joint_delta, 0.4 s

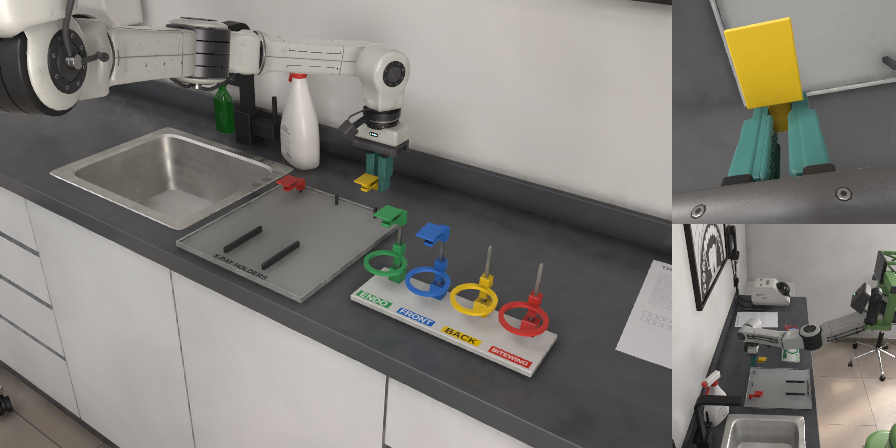R joints -28 77 92 49 -82 -80 -27, 956 -14 87, 0 0 -100, -7 100 0, 13. Torso joints 562. Base. Camera 27 -685 647, 67 56 -50, 65 -76 1

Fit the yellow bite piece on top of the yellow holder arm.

R507560488653472436348487 B500500500
